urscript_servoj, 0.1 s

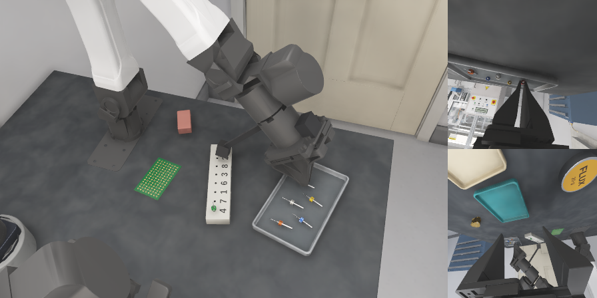R joints 45 -8 124 34 72 -32, 266 -54 85, 12 55 -83, -99 16 -4, 75. L joints 4 -1 139 0 86 -4, 414 269 18, 67 -11 -74, 15 99 -1, 7. Camera 445 -138 579, -25 59 -77, 94 33 -5
servoj([0.7827, -0.1407, 2.1590, 0.6014, 1.2637, -0.5619]) # right
rq_move(0) # right
servoj([0.0620, -0.0225, 2.4260, -0.0021, 1.5031, -0.0617]) # left
rq_move(232) # left

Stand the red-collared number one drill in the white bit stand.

rq_move(255) # left
